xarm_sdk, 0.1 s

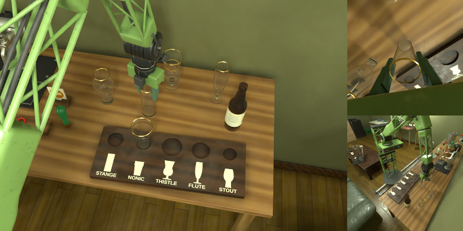R 845 80 111, 0 0 -100, -8 -100 0, 52. Camera 247 -319 1049, 50 25 -83, 46 -89 1
arm.set_servo_cartesian([845.5, 80.3, 110.8, -180.0, -0.2, -4.8])
arm.set_gripper_position(427)

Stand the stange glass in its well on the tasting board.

arm.set_servo_cartesian([838.5, 84.6, 134.8, -180.0, -0.2, -5.8])
arm.set_gripper_position(347)
